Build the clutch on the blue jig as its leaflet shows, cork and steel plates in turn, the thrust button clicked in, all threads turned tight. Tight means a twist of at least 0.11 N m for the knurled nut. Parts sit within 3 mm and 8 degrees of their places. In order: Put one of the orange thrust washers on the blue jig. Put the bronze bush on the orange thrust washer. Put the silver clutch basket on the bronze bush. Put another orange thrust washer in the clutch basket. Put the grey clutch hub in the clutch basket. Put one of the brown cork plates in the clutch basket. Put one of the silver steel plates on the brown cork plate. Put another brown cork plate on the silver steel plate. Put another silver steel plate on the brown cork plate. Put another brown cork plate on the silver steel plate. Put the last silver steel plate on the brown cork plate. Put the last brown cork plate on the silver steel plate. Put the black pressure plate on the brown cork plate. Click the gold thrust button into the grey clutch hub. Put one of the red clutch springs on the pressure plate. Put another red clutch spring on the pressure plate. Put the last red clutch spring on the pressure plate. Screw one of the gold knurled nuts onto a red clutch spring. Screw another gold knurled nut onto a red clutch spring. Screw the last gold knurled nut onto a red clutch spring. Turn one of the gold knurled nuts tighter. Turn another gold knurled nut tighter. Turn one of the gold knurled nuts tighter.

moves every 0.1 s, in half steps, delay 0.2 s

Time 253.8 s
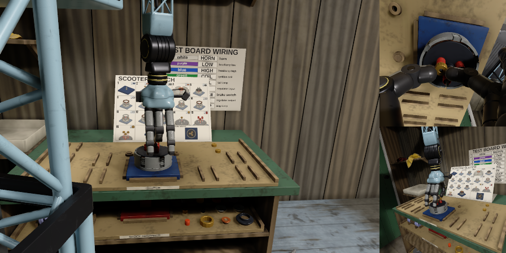C515 R477571463500600500518500402012t500479658i530596676m500514660r470595676e472386456

R496502501500588500500
R496502501501604502500
R496502501501616502500
R497502503501622502500
R497502503498624501500
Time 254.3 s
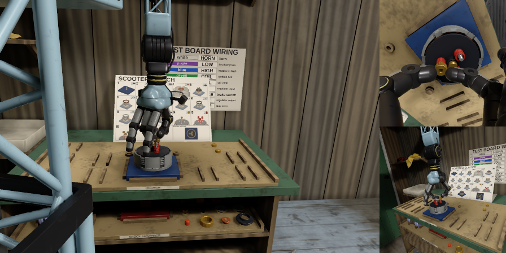C515 R477571463500600501444500417012t500479658i530595676m500514660r470595676e472386456

R499502503498624501500
R499502504500622500500
R499502504500622500500
R501502504500624500500
R501502504501624502500
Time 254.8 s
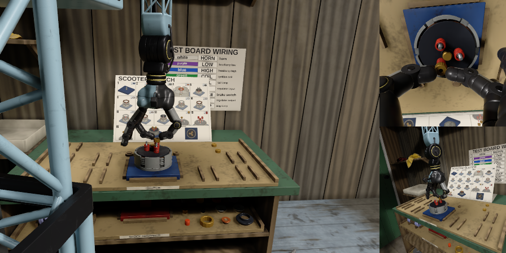C515 R476571464500600500401500511012t500479658i530595676m500514660r470595676e473386455

R503502503501622502500
R503502501500622500500
R503502501500624500500
R503502501500624500500
R504502499500622500500
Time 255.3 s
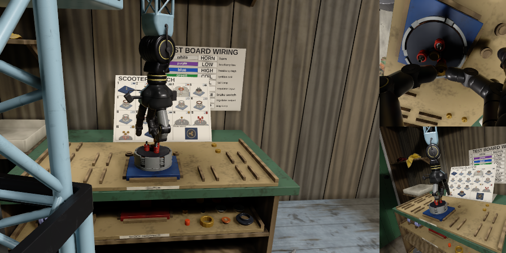C515 R477571465500600500465500594012t500479658i530595676m500514660r470595676e474386455

R504502499500622500500
R503502497500624500500
R503502497502624499500
R501500497502622499500
R501500496500622500500e544502486
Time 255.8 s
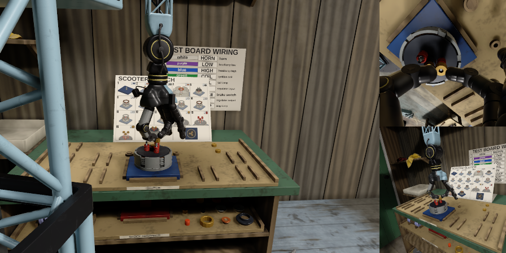C515 R477571464500600500567500574012t500479658i530595676m500514660r470595676e474386455

R501502496501618502500e565506479
R501502496501612502500e583510471
R501500496501606502500
R499500496500596500500
R499502498500590500500
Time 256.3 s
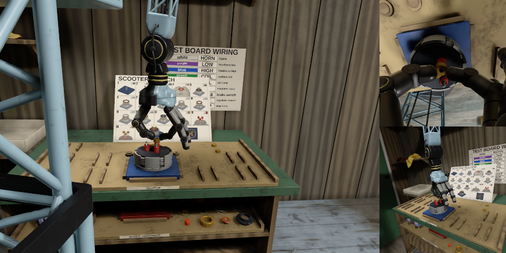C515 R478571464500600500598500480012t500479658i530595676m500514660r470595676e486387451

R499502498500590500500
R499502498501590502500e555516474
R497500499501590502500
R497500499500590500500
R497502499500590500500e544518479
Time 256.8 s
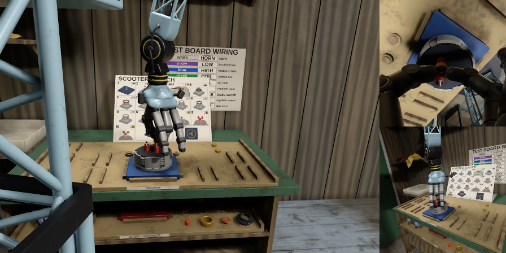C515 R477571463500600500553500415011t500479658i530595676m500514660r470595676e501390444

R497502499500590500500
R498502501502590499500
R498502501502590499500
R496502501500590500500
R498502501501584502500
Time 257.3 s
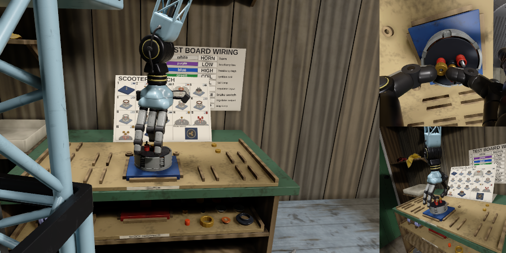C515 R477571463500600500475500403012t500479658i530595676m500514660r470595676e511394439

R499502503501574502500
R498502501500550500500e525514486
R498502501500528500500
R500502500500512500500
hold
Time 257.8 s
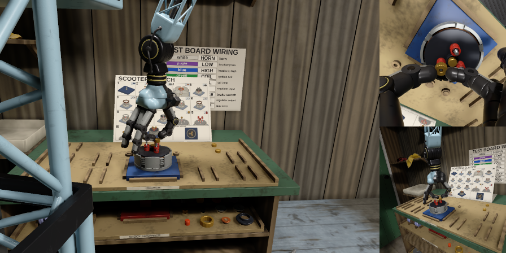C515 R476571464500600500423500436012t500479658i530595676m500514660r470595676e519398434

hold
Rt500504498m500494497
Rt500501499m500498499
Rt500499500m500501500
hold
R501500502t500499500m500502500
Rt500498500
Rt500496500m500504500
Rt500497500i500511494m500505500r500511494
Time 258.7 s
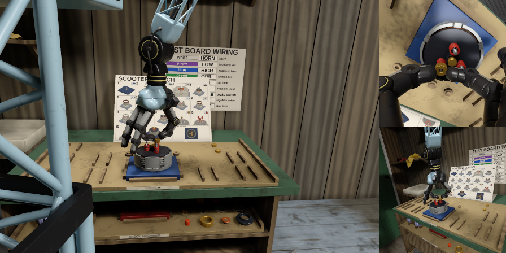C515 R476571464500600500421500438013t500479658i530595676m500515660r470595676e520398434

Rt500499500i500519489r500517491
Rt500501500i500520488r500520488
Ri500519488r500516489
Rr500512490
R499498498500496500500i500508493r500509492
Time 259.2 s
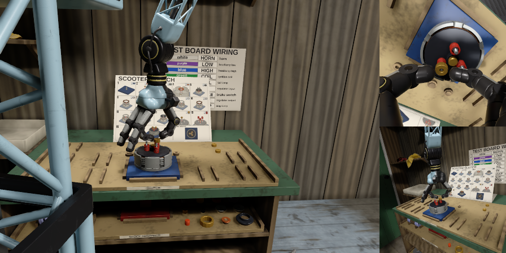C515 R476571464500600500421500438021t500476658i530611667m500520660r470610668e519398434

R499494498500480500500i500505496r500506495
R500492500500460500500r500504497
R500494500500436500500
R502498499500420500500
R502500499500412500500
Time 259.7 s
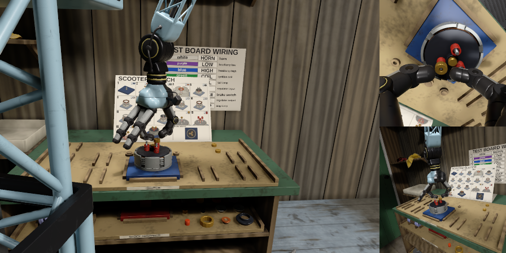C515 R476570464500600500431500428020t500477658i530625657m500521660r470624657e518396434

R502498499500412500500
R500498500500412500500
R500500500500412500500
R501500502500412500500
R503500501500414500500
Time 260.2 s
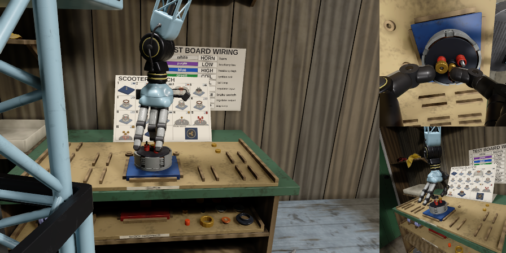C515 R477570464500600500499500400020t500477658i530625657m500521660r470625657e511392438

R502498499500414500500
R500500500500412500500
R500500500499412498500
R501500502499412498500
R500498500500414500500
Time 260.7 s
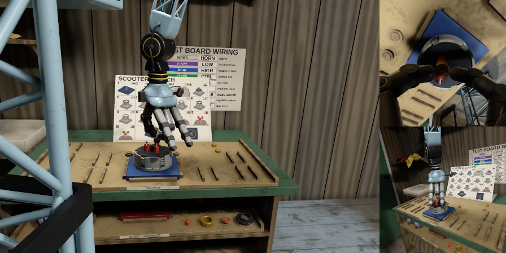C515 R477570464499600500570500428020t500477658i530625657m500521660r470625657e502389443

R500498500500412500500
R500500500500410500500
R501500502500410500500e463494516
R499500503500410500500
R500500500500408500500
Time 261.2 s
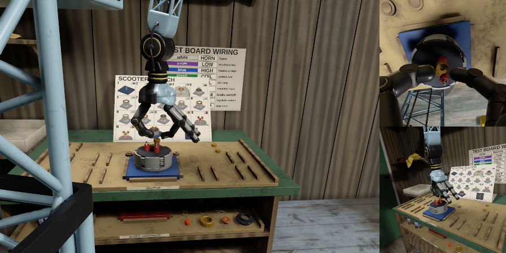C515 R477570464500600500600500499020t500477658i530625657m500521660r470625657e493387447

R500502500499402498500e437494525
R498500501499392498500
R498500501499384498500
R498498501500380500500
R500500500500378500500
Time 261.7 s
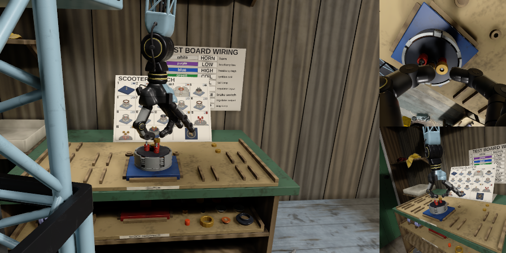C515 R477570464500600500565500576020t500477658i530625657m500521660r470625657e479385453

R500500500500378500500
R497500499499378498500
R497500499499378498500
R497500499500378500500
R499500498500380500500
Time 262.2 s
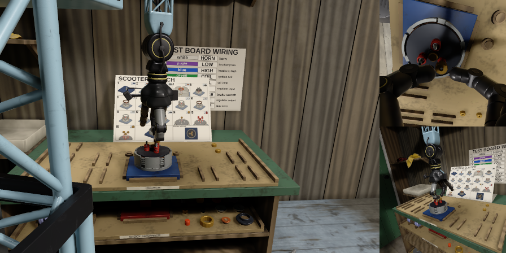C515 R477570464500600500463500593020t500477658i530625657m500521660r470625657e474385455

R501500497500380500500
R499500498500378500500
R499500498500378500500
R501500497500378500500
R502500499502378499500
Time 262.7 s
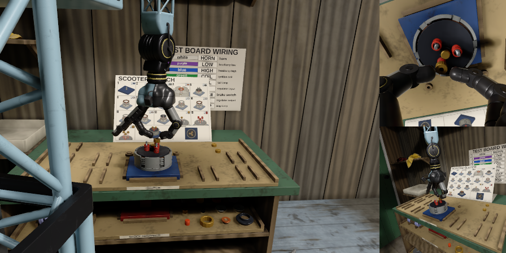C515 R476570464500600500402500520020t500477658i530625657m500521660r470625657e474385455

R502498499502380499500
R502498499500380500500
R502500499499378498500
R502502499500382500500
R499502498500400500500
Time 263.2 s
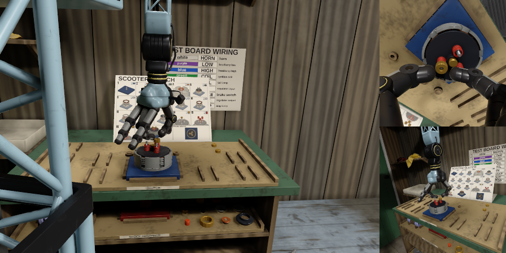C515 R477570463500600500446500416020t500477658i530625657m500521660r470625657e474385454

R502502499502424499500
R500506500502452499500
R500508500500476500500
R500506500500492500500
R499502498500498500500
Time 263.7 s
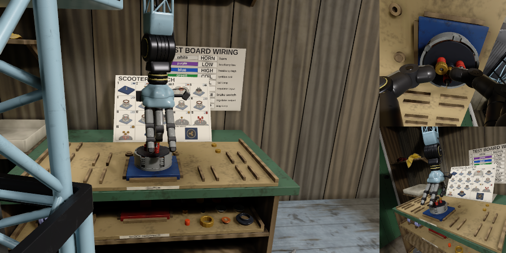C515 R477570463500600500524500403020t500477658i530625657m500521660r470625657e473385455

R497500499
hold
Rt500502500m500498500
Rt500505500m500495500
hold
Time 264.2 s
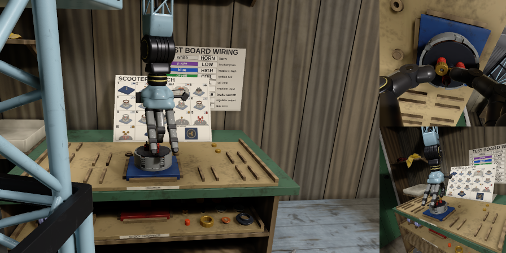C515 R477571463500600500528500404020t500477658i530625657m500521660r470625657e472386456

Rt500501500m500495500
Rt500499500m500498500
Rt500501499i500499501m500497498r500499501
R500500500t500503498i500496503m500496497r500494505
Ri500494505r500493506
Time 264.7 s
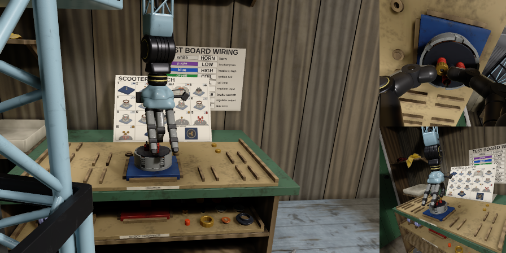C515 R477571463500600500528500404014t500479658i530625657m500516661r470625657e472386456

R500500500500504500500t500504498i500494505m500496498r500493506
R500500500500522500500i500492506m500495498r500492506
R500500500500544500500t500505498i500492506m500494498r500492506
R500500500500564500500i500492506r500492506
R500500500500576500500t500506497i500492505m500493497r500492505
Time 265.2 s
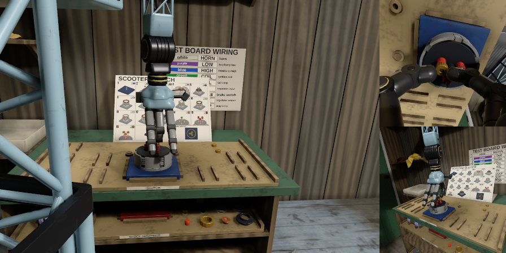C515 R477571463500600500522500402013t500479658i530618663m500516660r470617664e472386456

R500500500500590500500i500492505r500493505
R498500501498606501500i500492505r500494503
R498500501498618501500i500492505r500495503
R499500503500622500500
R499500503500622500500i500496502r500496502
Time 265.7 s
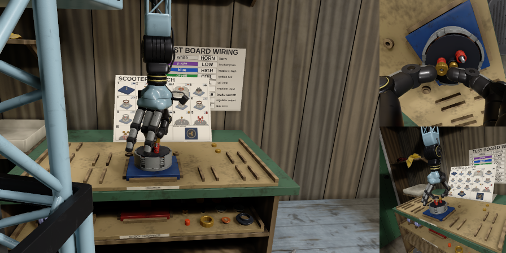C515 R477571464500600500451500413013t500479658i530605671m500516660r470606672e473386456

R501500502500622500500
R501502502500622500500
R501500502500622500500i500498500r500497501
R500500500500622500500
R500502500501622502500i500497501r500497501
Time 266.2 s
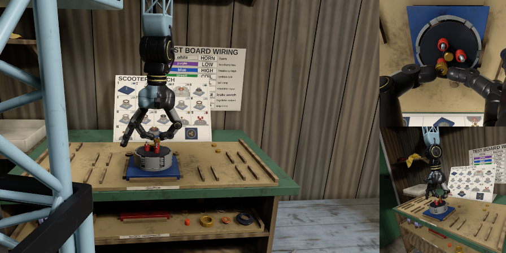C515 R477571464500600500400500503013t500479658i530599675m500516660r470600674e473386455

R500502500501620502500i500497501r500497501
R500502500500620500500
R500500500500622500500
R500500500500622500500
R502502499500622500500
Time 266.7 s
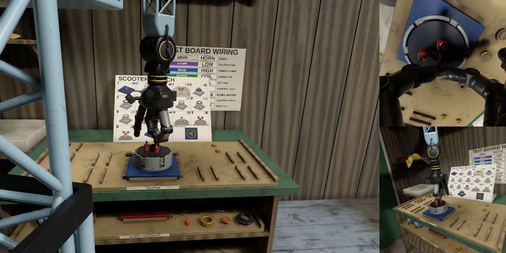C515 R477571464500600500457500590013t500479658i530595676m500516660r470595676e475386455

R500500500500622500500
R500500500500622500500
R500500500500622500500e534502489
R502500499500618500500e553502483
R501500497500628500500e577506473
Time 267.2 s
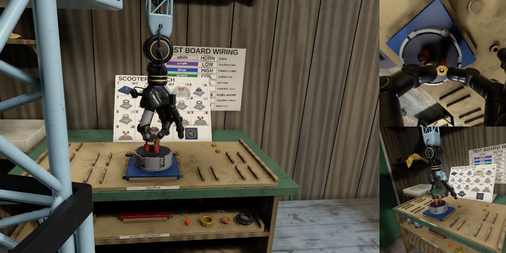C515 R477571464500600500561500579013t500479658i530594676m500516660r470595676e475386455

R501500497501628502500
R501500497503610501500
R500500500500598500500
R500500500500594500500e555512476
R500500500500592500500
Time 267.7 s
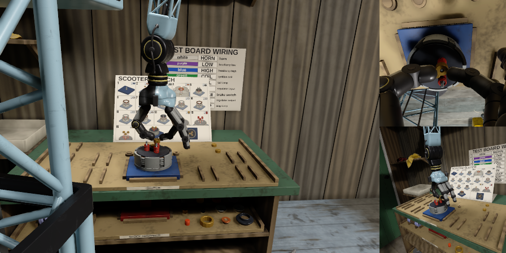C515 R477571464500600500600500491013t500479658i530594676m500516660r470595676e492388448

R499500498503590501500
R500500500501590502500
R500500500500590500500e547514476
R500500500500590500500
R500500500500590500500
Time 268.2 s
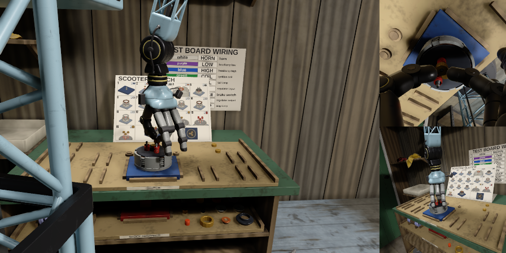C515 R477571464500600500561500421013t500480658i530594676m500516660r470595676e504391443

R498500501501592502500
R498500501500590500500e536516480
R497500499502588499500
R500500500500588500500
R500502500500584500500
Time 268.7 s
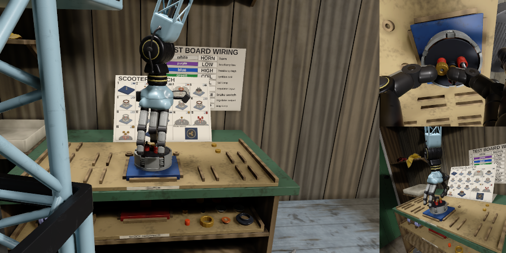C515 R477571464500600500484500401013t500480658i530594676m500516660r470595676e513395438

R498502501500576500500
R499500498500554500500e523514486
R499500498500532500500
R499500498500514500500
hold
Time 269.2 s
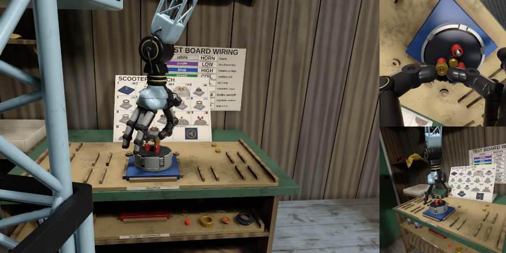C515 R477571464500600499426500433013t500480658i530594676m500516660r470595676e520399434

hold
Rt500505498m500493497
Rt500502499m500497499
Rt500499500m500501500
hold
Rt500499500m500502500
R500500500t500498500m500502500
Rt500497500i500502499m500503500r500502499
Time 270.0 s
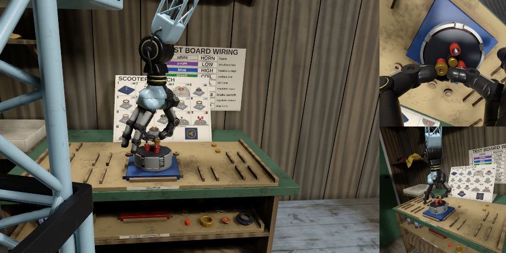C515 R476571464500600499422500438015t500479658i530594676m500517660r470595676e521399433

Ri500504498m500503500r500504498
Rt500499500i500517491r500515492
Ri500520489r500520488
Rt500501500i500517490r500519488
Ri500514490r500516489
R500498500i500510492
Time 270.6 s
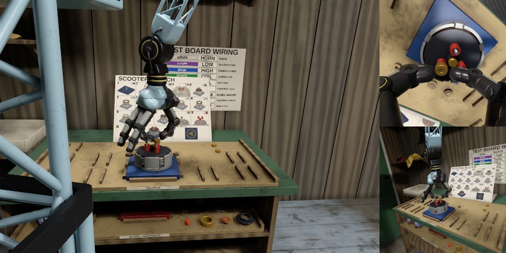C515 R476571464500600499422500438020t500476658i530611667m500520660r470611667e521399433

R500496500503484501500i500508494r500506495
R500492500503464501500
R501492497500442500500i500502498
R500494500500424500500r500504497
R500496500500414500500
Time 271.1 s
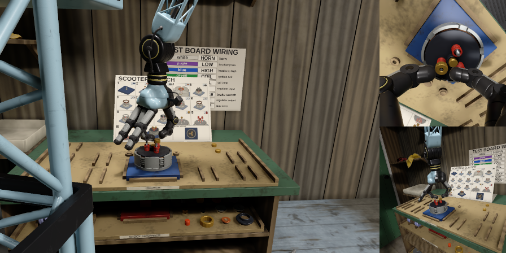C515 R477570464500600500433500426020t500477658i530624658m500520660r470622660e520398433

R502498499500412500500r500503497
R502498499499412498500e473486515
R501500502499412498500
R500500500500412500500
R502500499500412500500
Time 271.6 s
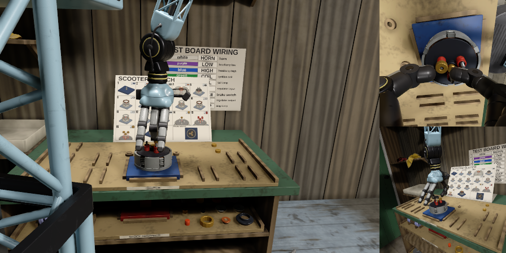C515 R477570464500600500503500400020t500477658i530624657m500520660r470625657e513393437

R500500500500412500500
R501500502500414500500e473490515
R501500502500414500500
R502500499500412500500e473490513
R500500500499412498500
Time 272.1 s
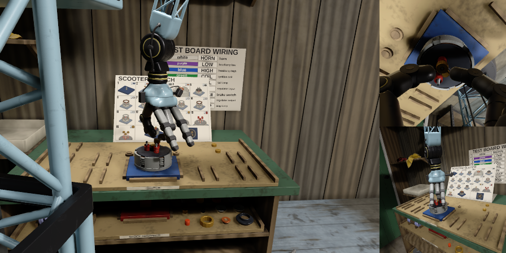C515 R477570464500600500572500431020t500477658i530624657m500520660r470625657e506390441

R498498501499412498500e471492514
R499498503500412500500
R501500502500412500500
R503500501500412500500e467492515
R498500501499412498500
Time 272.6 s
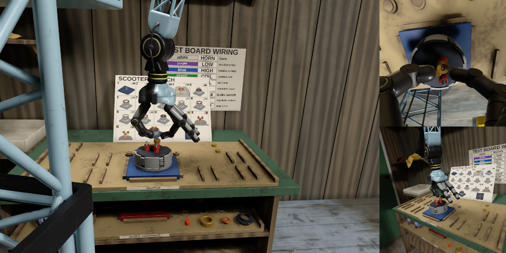C515 R477570464500600500600500503020t500477658i530624657m500520660r470625657e498388445

R500500500499410498500e463492514
R498500501500408500500e459494516
R498500501500408500500e451492518
R498500501500404500500e437492525
R498500501499394498500
